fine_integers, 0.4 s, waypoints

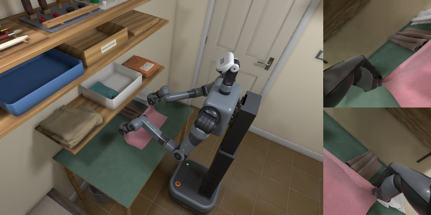R 601 -116 126, 6 0 -100, 100 5 6, 0, tips 18 36 123, 24 52 125, 6 54 126, -13 48 121. L 608 249 127, 6 -1 -100, -99 10 -6, 0, tips 16 -40 124, 24 -56 126, 6 -58 124, -13 -49 121. Base. Camera -8 998 1365, 29 -64 -71, -88 -47 7
60073,-11622,12634,21366,22462,582,43,1753,3620,12310,2393,5236,12548,560,5389,12562,-1263,4776,12107,60770,24918,12689,-20863,23025,-767,36,1625,-4013,12383,2423,-5586,12644,560,-5811,12413,-1273,-4892,12096,0,0,0

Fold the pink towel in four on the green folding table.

57809,-11903,12192,21313,22407,645,0,2116,6773,10779,2205,2971,11452,560,4132,11873,-1305,4791,12107,58838,24529,12274,-21010,22790,-685,0,2139,-7422,10582,2224,-2903,11445,560,-5037,11981,-1282,-4887,12098,0,1,0
